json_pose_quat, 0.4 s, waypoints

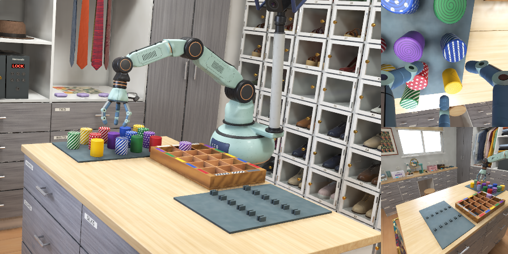R 672 -5 142, 13 14 -98, 51 84 18, 76, tips 0 -46 147, 40 23 147, -40 23 147. Base. Camera 1680 1922 601, -58 -79 -20, -81 57 10
{"arm": {"position": [0.672, -0.005, 0.142], "rotation": [0.045, 0.267, 0.959, 0.083], "gripper": 0.076, "thumb": [0.000, -0.046, 0.147], "index": [0.040, 0.023, 0.147], "middle": [-0.040, 0.023, 0.147]}, "base": [0.000, 0.000, 0.000]}

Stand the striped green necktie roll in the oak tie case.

{"arm": {"position": [0.715, -0.036, 0.142], "rotation": [0.130, 0.052, 0.990, 0.006], "middle": [-0.039, 0.023, 0.147]}}
